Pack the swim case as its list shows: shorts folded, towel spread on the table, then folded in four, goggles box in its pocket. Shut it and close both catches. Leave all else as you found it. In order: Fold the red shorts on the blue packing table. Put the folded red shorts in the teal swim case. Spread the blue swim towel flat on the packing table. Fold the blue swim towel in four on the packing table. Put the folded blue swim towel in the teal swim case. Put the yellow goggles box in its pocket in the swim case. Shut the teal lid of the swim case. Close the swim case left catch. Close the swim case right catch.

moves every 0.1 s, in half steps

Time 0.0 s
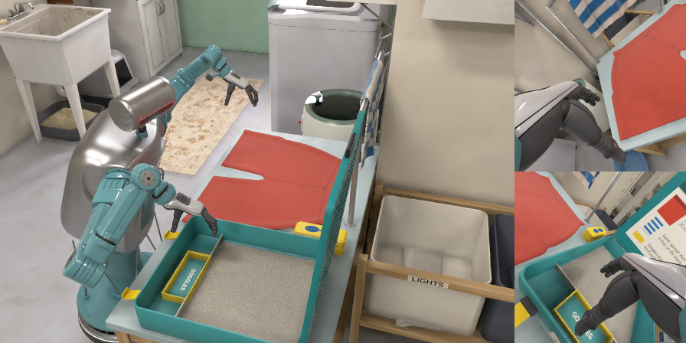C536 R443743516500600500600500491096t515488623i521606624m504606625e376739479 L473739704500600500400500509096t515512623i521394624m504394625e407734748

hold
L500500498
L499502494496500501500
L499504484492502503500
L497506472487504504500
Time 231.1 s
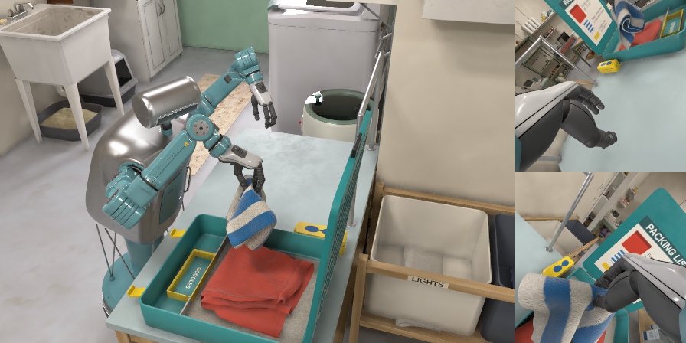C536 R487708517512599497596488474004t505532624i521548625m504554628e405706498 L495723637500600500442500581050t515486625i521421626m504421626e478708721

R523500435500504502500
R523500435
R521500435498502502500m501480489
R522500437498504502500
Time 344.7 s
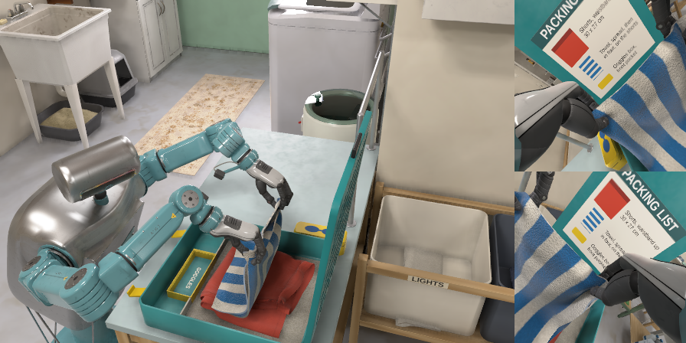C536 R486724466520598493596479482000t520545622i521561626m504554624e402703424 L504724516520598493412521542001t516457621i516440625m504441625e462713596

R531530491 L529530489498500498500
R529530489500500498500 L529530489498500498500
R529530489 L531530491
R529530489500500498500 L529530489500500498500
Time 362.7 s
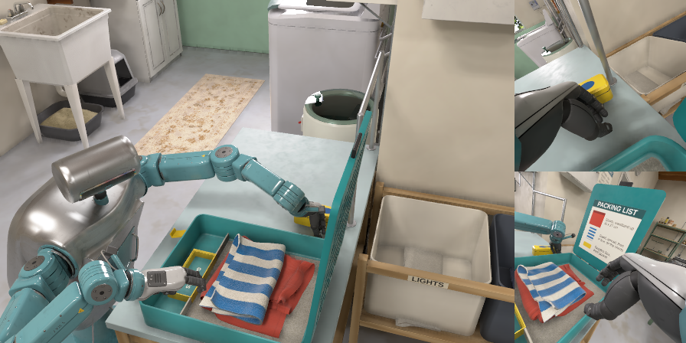C536 R447723444525586543596471501050t515515624i521579625m504579625e356727395 L536766534526595480466490407010t515468624i521441625m504444626e466725573

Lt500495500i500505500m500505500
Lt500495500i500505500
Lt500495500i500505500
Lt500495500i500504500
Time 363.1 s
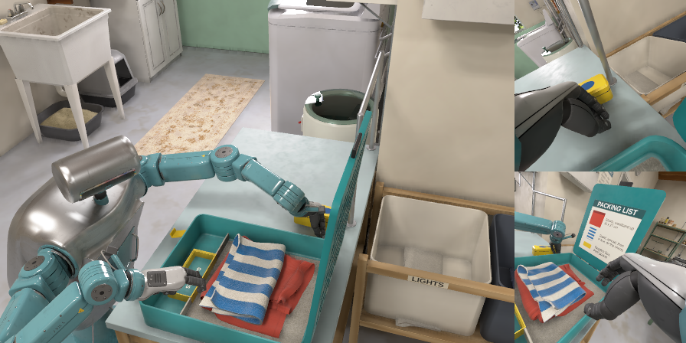C536 R447723444525586543596471501050t515515624i521579625m504579625e356727395 L536766534526595480466490407000t515462624i521447626m504449626e466725573

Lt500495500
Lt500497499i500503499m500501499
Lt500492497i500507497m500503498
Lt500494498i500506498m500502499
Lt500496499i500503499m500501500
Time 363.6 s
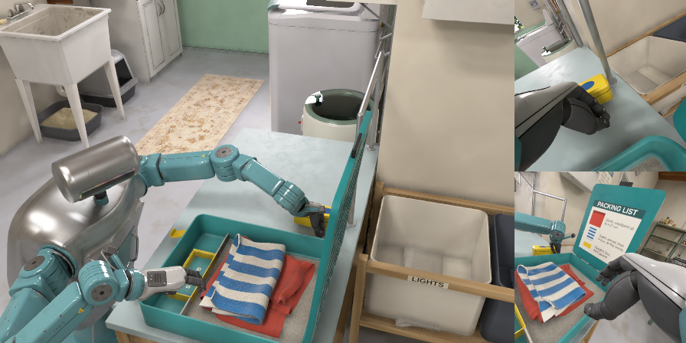C536 R447723444525586543596471501050t515515624i521579625m504579625e356727395 L536766534526595480466490407000t515459624i522449625m504451625e466725573

L500492500502500502500t500502500i500498500m500495501
L498482500t500519502i501480503m499479503e497484492
L498474500502502502500t500535501i501463501m500461501
L498472502t500538499i499464500m500461499
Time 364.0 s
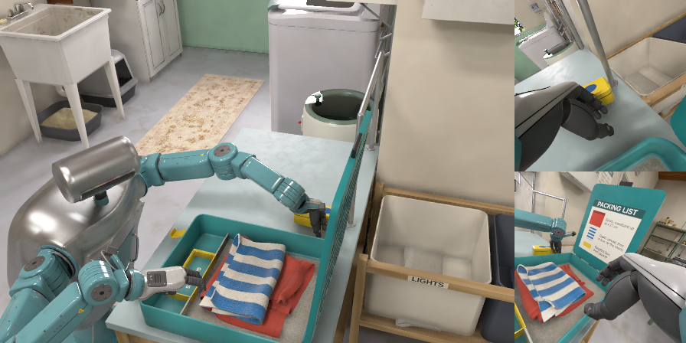C536 R447723444525586543596471501050t515515624i521579625m504579625e356727395 L536763535525595482465491407041t515481626i523425628m504424627e465722572

L499474504502502502500t500527498i498476498
L499478504i499487498
L499480504502500502500m500496500
L499482506502500502500
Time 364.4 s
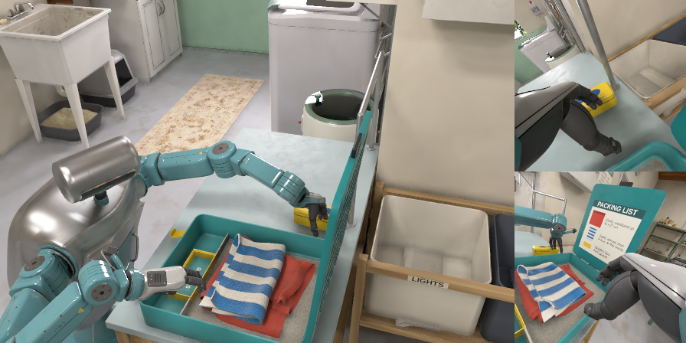C536 R447723444525586543596471501050t515515624i521579625m504579625e356727395 L536758536524596483465492407079t515500624i521407626m504406625e465720572

L501486508502502502500
L502488510502502502500
L502490514504502501500
L501490518
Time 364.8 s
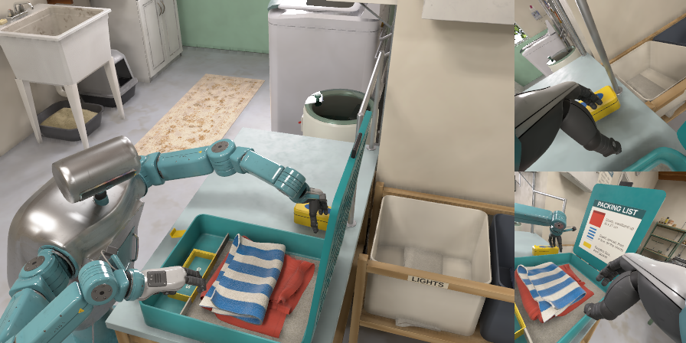C536 R447723444525586543596471501050t515515624i521579625m504579625e356727395 L536755538522596485464494407080t515500624i521406626m504405626e464719572

L502492524502502502500
L502492526502502502500
L502492526504502501500
L502494526
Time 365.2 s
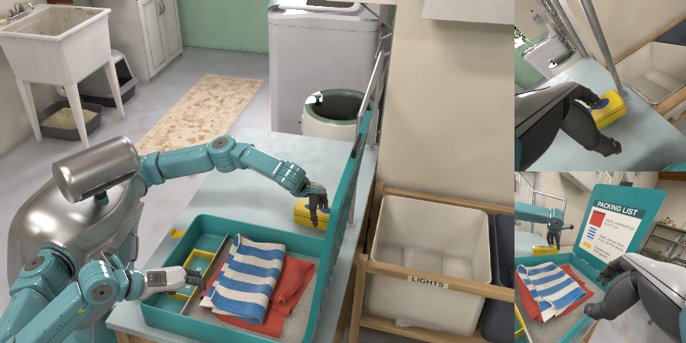C536 R447723444525586544596471501050t515515624i521579625m504579625e356727395 L536754544521597487462495407080t515500624i521406626m504405626e465718576

L503496528502502500500
L503496528502502500500
L502498524502502502500
L504500522502502502500
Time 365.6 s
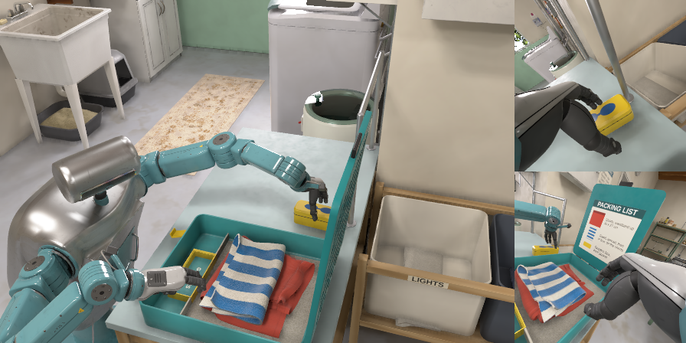C536 R447723444525586544596471501050t515515624i521579625m504579625e356727395 L537753549521597488461497408080t515500624i521406626m504405626e465718581

L504502522
L504502524e499494518
L504502524502502500500
L504504522
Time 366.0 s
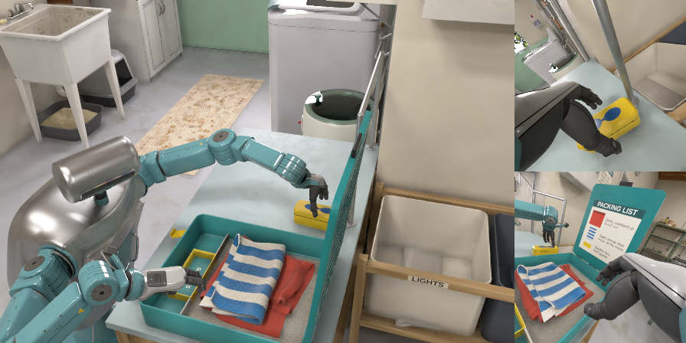C536 R447723444525586544596471501050t515515624i521579625m504579625e356727395 L538754554521597489460498408080t515500624i521406626m504405626e465717585

L504506522502500502500
L504506522
L504506522
L504508522500502500500
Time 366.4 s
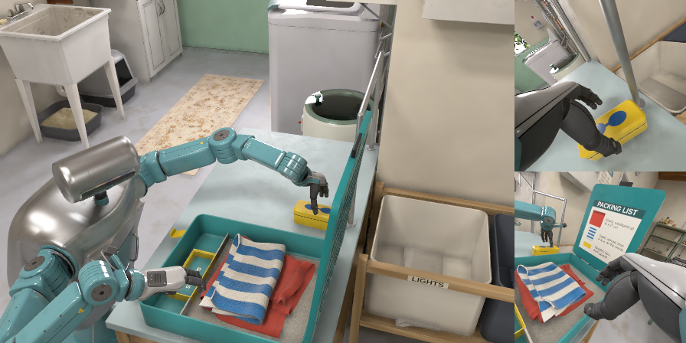C536 R447723444525586543596471501050t515515624i521579625m504579625e356727395 L539755559520597489460498408080t515500624i521406626m504405626e465718588

L503508516
L501504508
hold
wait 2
L500506500
